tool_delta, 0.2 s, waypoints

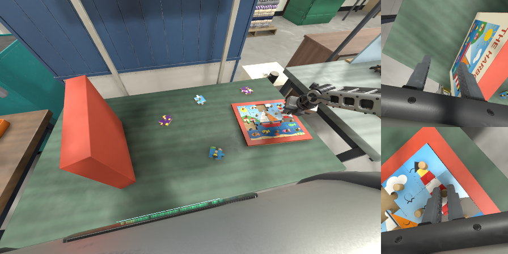R 509 510 440, 14 91 39, 94 0 -34, 10. L -462 196 216, 0 100 0, 83 0 55, 44. Base. Head -11 56. Camera 543, 0 83 56, 100 0 0

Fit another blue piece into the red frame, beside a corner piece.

R500500500500500499490 L499501500500500500500 E501500
